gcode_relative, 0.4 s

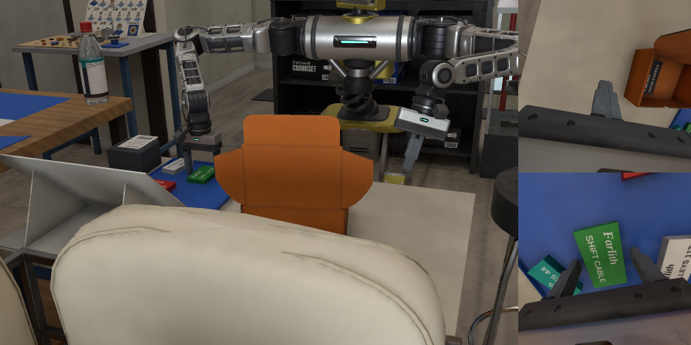R 316 -393 21, 0 0 -100, -4 -100 0, 78. L 458 190 151, 29 -21 -93, 12 -96 26, 0. Base. Camera 1684 283 640, -87 -32 -38, -33 94 -4

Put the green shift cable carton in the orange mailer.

T1 G91 G1 X0.9 Y0.1 Z-0.4 A0.0 B0.0 C0.0 S48.5
